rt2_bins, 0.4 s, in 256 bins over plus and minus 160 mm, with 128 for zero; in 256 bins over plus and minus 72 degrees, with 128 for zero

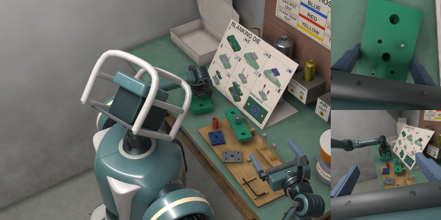R 400 -102 336, 15 99 -7, 98 -14 10, 110. L 464 541 29, 9 39 -91, 97 -24 -1, 90. Base. Camera -130 -765 1275, 23 70 -67, 92 -39 -9

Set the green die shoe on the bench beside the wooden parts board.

0 128 128 128 128 128 128 0 128 128 120 128 128 128 70 128 128 128
